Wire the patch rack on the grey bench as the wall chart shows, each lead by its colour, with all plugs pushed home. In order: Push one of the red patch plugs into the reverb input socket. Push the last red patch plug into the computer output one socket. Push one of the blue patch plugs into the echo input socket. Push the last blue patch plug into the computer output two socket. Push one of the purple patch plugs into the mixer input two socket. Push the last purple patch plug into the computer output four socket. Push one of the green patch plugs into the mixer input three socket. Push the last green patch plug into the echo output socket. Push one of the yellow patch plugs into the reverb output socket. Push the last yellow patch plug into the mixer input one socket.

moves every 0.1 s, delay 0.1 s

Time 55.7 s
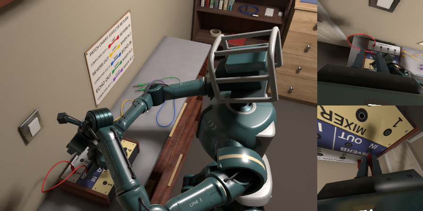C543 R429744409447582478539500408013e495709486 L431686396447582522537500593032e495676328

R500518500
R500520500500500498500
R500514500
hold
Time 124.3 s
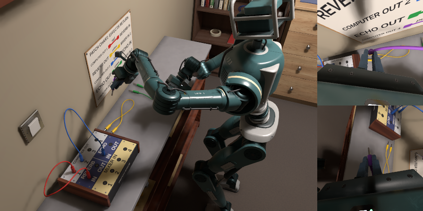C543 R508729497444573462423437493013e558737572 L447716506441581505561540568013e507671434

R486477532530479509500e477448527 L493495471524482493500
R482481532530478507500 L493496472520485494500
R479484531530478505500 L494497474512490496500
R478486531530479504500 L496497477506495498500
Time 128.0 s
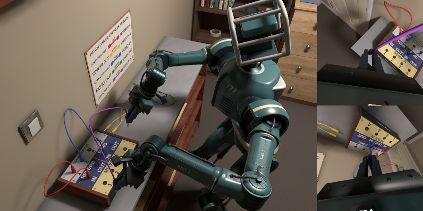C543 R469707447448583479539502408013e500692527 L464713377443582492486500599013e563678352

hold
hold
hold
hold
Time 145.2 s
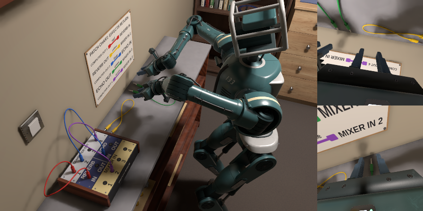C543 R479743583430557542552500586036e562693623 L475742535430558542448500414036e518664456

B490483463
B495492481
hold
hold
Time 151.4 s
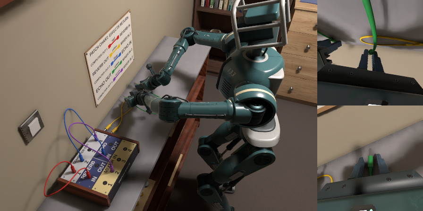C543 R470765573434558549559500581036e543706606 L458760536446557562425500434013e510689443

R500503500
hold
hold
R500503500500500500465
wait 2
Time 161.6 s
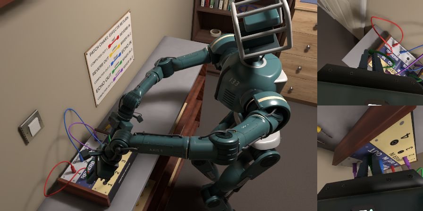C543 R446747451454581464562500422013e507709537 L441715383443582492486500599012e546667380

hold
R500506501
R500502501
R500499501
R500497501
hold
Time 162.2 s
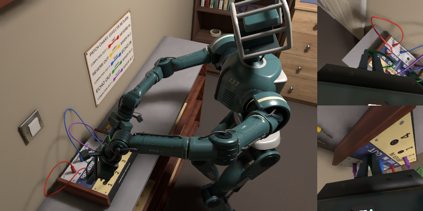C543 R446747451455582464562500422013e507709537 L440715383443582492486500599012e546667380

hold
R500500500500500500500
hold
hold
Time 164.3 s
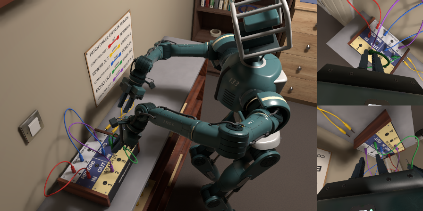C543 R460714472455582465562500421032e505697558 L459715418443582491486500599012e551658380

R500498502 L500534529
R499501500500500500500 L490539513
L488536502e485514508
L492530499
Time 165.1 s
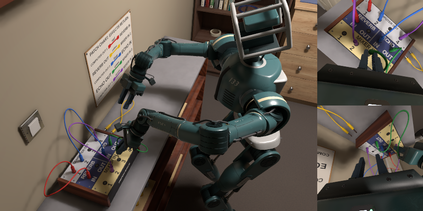C543 R460713474455582465562500421032e505696560 L458737431443582491485500599012e540665387

L501503500
L502507500
L501509500
L500507500
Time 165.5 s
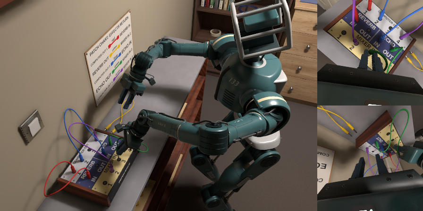C543 R460713474455582465562500421032e506696560 L459739431443582491485500599012e540666387

L500506500
L500507500
L500507500
L500507500
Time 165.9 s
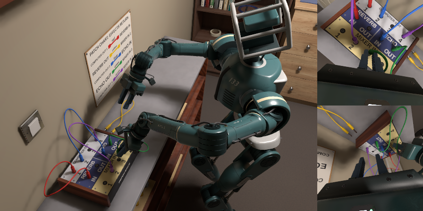C543 R460713474455582465562500421032e505696560 L459742431443582491485500599012e539667387

L501504500
hold
hold
L501506500
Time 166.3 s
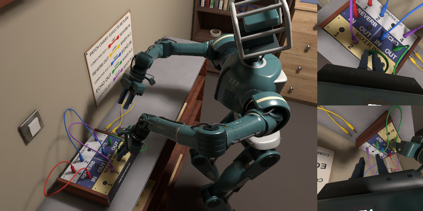C543 R460713474455582465562500421032e505696560 L459743431443581491485500599012e539668387

L501512500
L501516500
L501518500
L501519500
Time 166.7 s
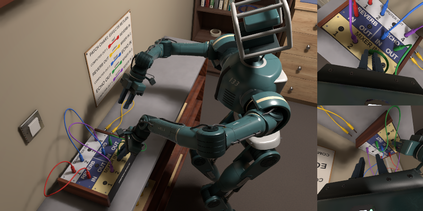C543 R461713474455582465562500421032e505696560 L459745431442581491485500599012e538670387

L501522500
L501522500
hold
hold
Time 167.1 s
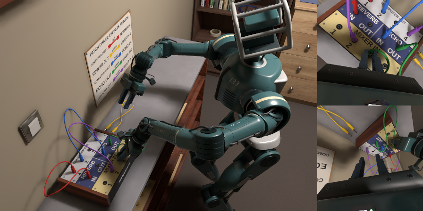C543 R461713474455582465562500421032e506696560 L458748430441580491485500599012e538672387

L502507500
L502503500
L502500500
L502498500
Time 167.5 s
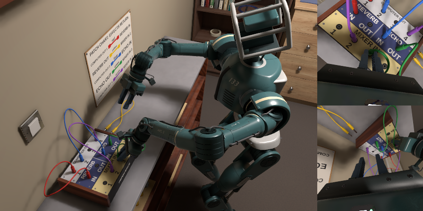C543 R460713474455582465562500421032e505696560 L458748430442581491486500599012e538671387

hold
hold
L501499500500500500500
hold
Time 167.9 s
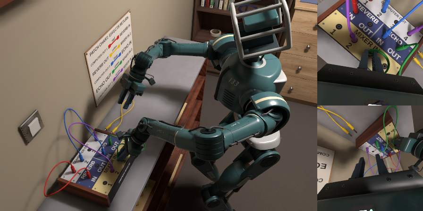C543 R460713474455582465562500421032e505696560 L458748430442581492486500599012e538671387

hold
hold
L500500500500500500500
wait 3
R500500500500500500504 L500500500500500500524
hold
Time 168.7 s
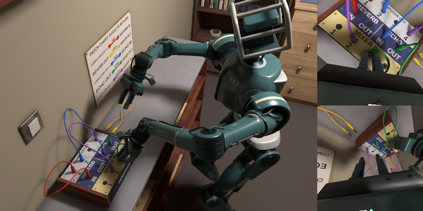C543 R460713474455582465562500421032e505696560 L458748430442581492486500599012e538672387

hold
hold
hold
hold
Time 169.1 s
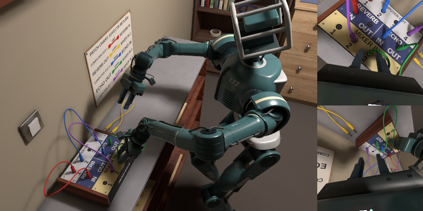C543 R460713474455582465562500421036e505696560 L458748430442581492486500599036e538672387

R501500497498501499500 L502497500
R503500488493508495500 L511484502500500499500
R505499478487515491500 L521470503
R507499473483520487500 L528461504499500499500e519475490
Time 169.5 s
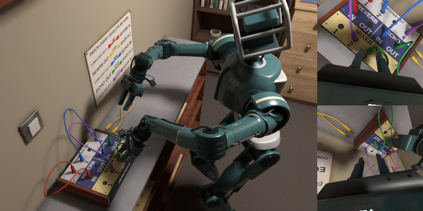C543 R461713470456582463555491417036e505697558 L461744431442581492486500599036e539670386

R507499472480523484500 L530458503497501498500e521473491
R506499474478525482500 L526463497491506497500e519475495
R506499474478526481500 L522469490484511495500
R505499475479525479500 L520474481478514493500
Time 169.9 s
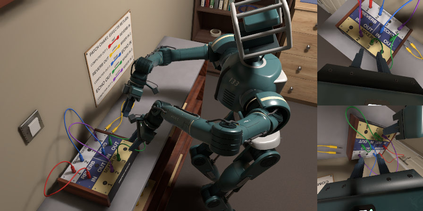C543 R464712459461579452518456412036e505702550 L473727431444582488492509599036e548659382

R506499476479525478500 L519476476474517490500
R506499477479525477500 L518478473473519488500
R506498478479524476500 L516480472472519486500e511492496
R505498478481523475500 L515481472473519485500
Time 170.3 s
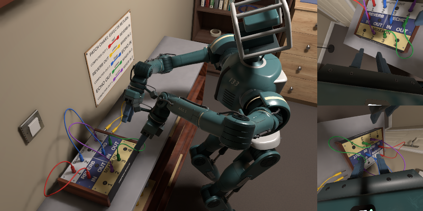C543 R466712448467574441469433433036e506708543 L481717420450582471521544587036e554652382

R505499478482523474500 L514482472473519483500
R506498477482523473500e506511483 L514483472474518482500e506495499
R506498477482522472500e506511483 L513484474475518481500e504499498
R506499476483521471500 L513484474476518479500
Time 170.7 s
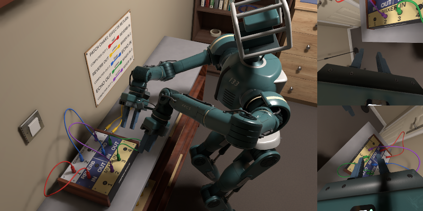C543 R469711439474568432426441469036e508714535 L487709409459578453556562555036e558649380

R506499475484520470500 L514483473476517478500
R507498474485519471500 L515482473477516476500
R507498473487518473500 L515482472479516475500
R506499474490515476500 L515480471480515474500
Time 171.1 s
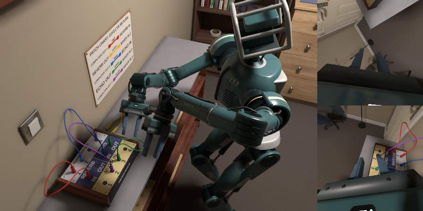C543 R471710428481561423403476505036e512719526 L493702397470571436585551516036e561647380

R506498477492511481500 L516479470481514473500e512490501
R503499487495506489500 L516480470483513474500e514490500
R501500497 L515480472486511477500
L513483476489507482500
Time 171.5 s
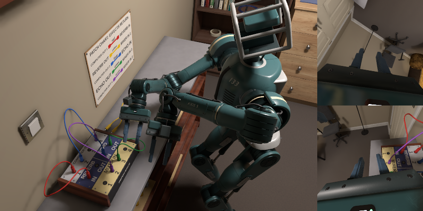C543 R473710420484557420402501520036e515720518 L500694384481562424598515487036e566643380

L511487481493505488500
L506493489496503494500
hold
hold
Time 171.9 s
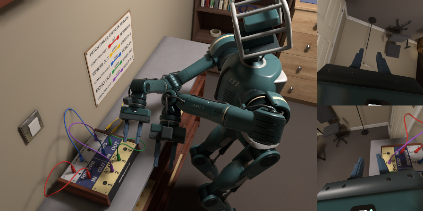C543 R473710420484557420402500520036e515720518 L503689377484557420598499480036e571642378

hold
L500500500 B500500499
B500503493
B501508483
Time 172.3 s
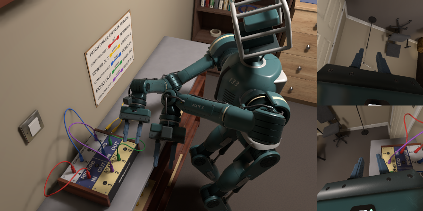C543 R473710421484557420402500520036e515720518 L503689378484557420598499480036e571642378

B502514471
B503519460
B504523450
B505527441
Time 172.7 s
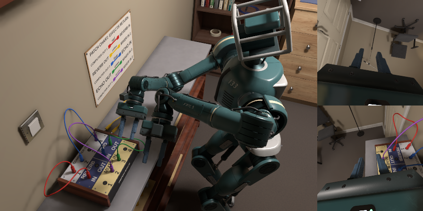C543 R467710427476557421404500529036e517720520 L492689381476557421596499471036e562642376

B505530433
B506533428
B506535424
B507536422
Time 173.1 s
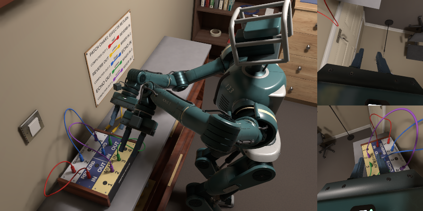C543 R456710442461557428412500548036e524720523 L471689392461557428588499452036e540642373

B507536421
B507535423
B506533426
B506531431
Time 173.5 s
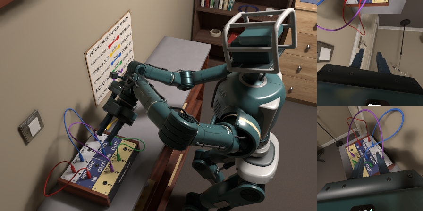C543 R447710462445557439426500567036e532720525 L451689410445557439574499433036e512642375

B505529438
B504525447
B503520455
B502515465
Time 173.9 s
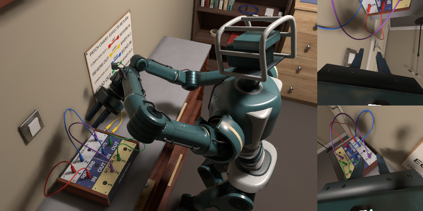C543 R443710478435557450439500579036e539720525 L438689426435557450561499421036e491642381

B501510477
B501505489
hold
hold
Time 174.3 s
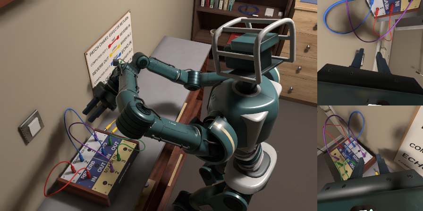C543 R443710484432557454444500583036e542720524 L434689432432557454556499417036e483642385

R500500500
hold
hold
hold
R500516501500500500503 L500510512
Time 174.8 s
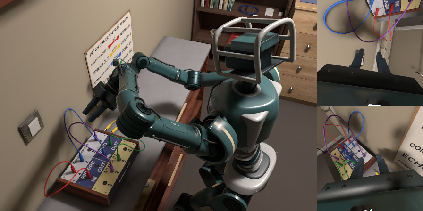C543 R443710484432557454444500583036e542720524 L435689432432557454556499417036e484642385

R500534502 L500521524
R500548505 L499530535
R500554505 L499534540
R500557503500501500500 L500537542
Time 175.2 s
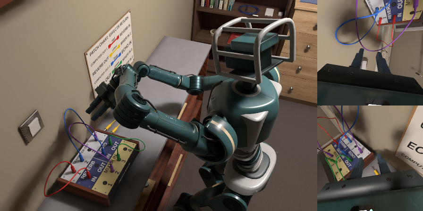C543 R443725485432557454444500583039e545727524 L434698443433557453556499417036e480643395

R500557502e516524497 L500536539501501500500e492512546
R501551502e513519498 L500523525e496508529
R501542502e510515497 L501507509
R501533499e507511495
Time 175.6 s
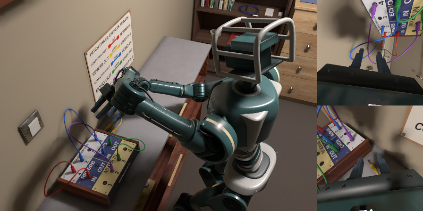C543 R443748486432557454444500583039e551737522 L435710456432557454556499417036e477648413

R500527499
R500514500
R500505500
hold
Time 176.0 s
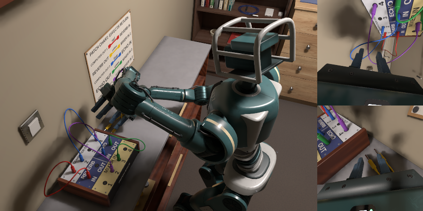C543 R443757486432557454444500583039e554741520 L435710456432557454556500417036e477648413

hold
R498505499500493500500
R497510499501487500500
R498515499500488500500
R500517499500492500500
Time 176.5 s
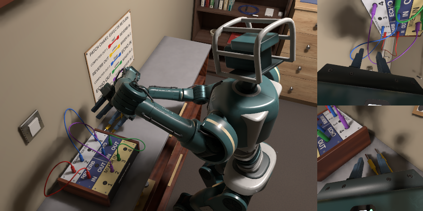C543 R442759485436557448437500577039e552739520 L435710456432557454556500417036e477648413

R501514499500496500500
R500508500
R500506501
R500505500
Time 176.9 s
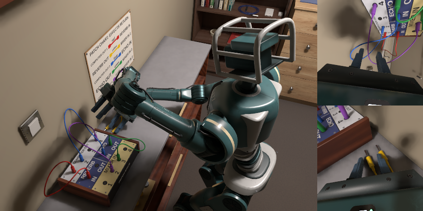C543 R442765485441557443431500572039e550738519 L435710456432557454556500417036e477648413

hold
hold
R500501500500500499462
hold
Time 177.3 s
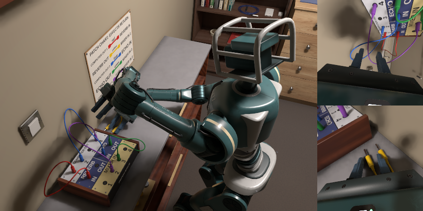C543 R442766485440557443431500572038e550738518 L435710456432557454556500417036e477648413

hold
hold
hold
hold
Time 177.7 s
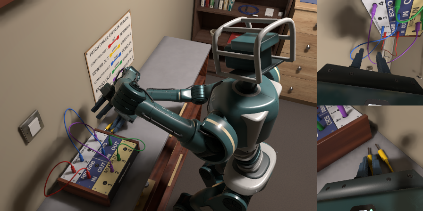C543 R442766485441557444431500573013e550738518 L435710456432557454556500417036e477648413

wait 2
R500501498 B500499500
R499501496 B501497500
R498501492 B502494499
R496501489 B503491498
R495501486500499500500 B504488498
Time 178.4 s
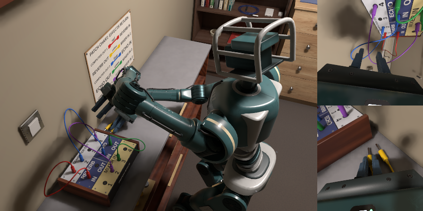C543 R442766485441558444431500573013e550738519 L435710457432557454556500417036e477648415

R495501485 B504487498
R495501486 B504487498
R496501487 B504488498
R496501490 B503490499
